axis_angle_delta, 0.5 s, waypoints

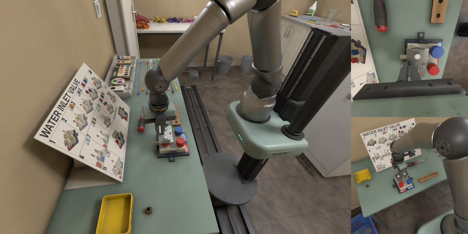R 506 120 911, 0 0 -100, -100 -9 0, 7. Base. Camera 515 555 1379, -11 -73 -67, -99 13 3

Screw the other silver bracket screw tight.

position: 0.0 0.0 0.0; rotation: 0.00 0.00 -1.00 63.9; gripper: 0.0
base: 0.0 -0.1 0.0
